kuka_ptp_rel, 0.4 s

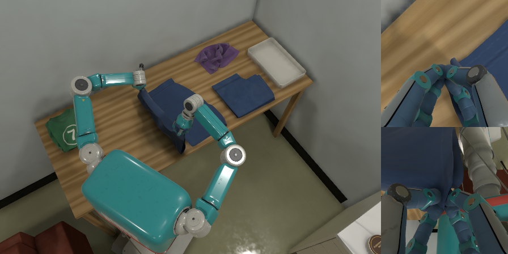R joints 97 22 -59 77 114 -99 -118, 390 36 1010, -35 17 -92, -90 -34 28, 6, tips 0 -13 119, 5 0 122, 0 6 124, -9 0 122. L joints 101 71 -105 94 -103 72 26, 564 434 913, 30 39 -87, 92 -37 15, 0, tips 0 6 122, 3 0 125, 0 -6 125, -10 0 119. Torso joints 360. Base. Camera -158 -381 2351, 40 25 -88, 54 -84 0

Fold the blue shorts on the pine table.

R: PTP_REL {A1 0.56, A2 -0.03, A3 0.42, A4 -6.69, A5 -0.81, A6 -3.12, A7 -5.69}
R: GRIP(0.0)
L: PTP_REL {A1 -0.63, A2 -3.34, A3 0.72, A4 -4.70, A5 0.92, A6 -0.07, A7 -1.45}
